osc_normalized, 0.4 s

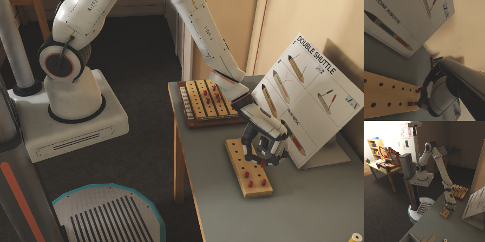R 496 -379 77, -26 -37 -89, 72 -69 7, 0, tips 24 52 154, 26 79 156, 9 64 89, -14 60 80, -31 59 73. Camera -36 -864 834, 35 67 -66, 89 -46 2

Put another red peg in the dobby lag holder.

[0.088, 0.182, 0.113, 0.045, -0.169, 0.076, 1.00, 0.000, 0.000, 0.000, 0.000, 0.000, 0.000, 0.000, 0.000, 0.000, 0.000, 0.000, 0.000, 0.000, 0.000, 0.000]
